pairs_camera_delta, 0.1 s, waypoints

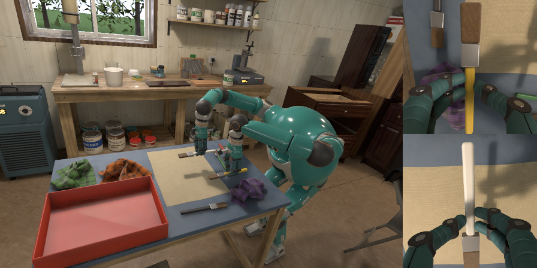R -15 87 1103, -11 88 46, 40 46 -79, 10, tips 0 -13 145, 12 14 146, -12 13 147. L 124 164 970, -10 88 46, -39 -46 80, 10, tips 0 13 146, 12 -14 146, -12 -13 147. Base. Camera 689, 11 -88 -46

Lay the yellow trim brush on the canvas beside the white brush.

R: position x=+1 y=+0 z=+0 rotation rx=-0.1 ry=+0.3 rz=+0.3 grip=-10 thumb thumb_x=+0 thumb_y=+8 thumb_z=-3 index index_x=+0 index_y=-6 index_z=-2 middle middle_x=+0 middle_y=-7 middle_z=-2 | L: position x=+0 y=+0 z=+1 grip=-10 thumb thumb_x=+0 thumb_y=-8 thumb_z=-3 index index_x=+0 index_y=+7 index_z=-3 middle middle_x=+0 middle_y=+7 middle_z=-3 | base forward=+7 left=-16 turn_left=+0.0
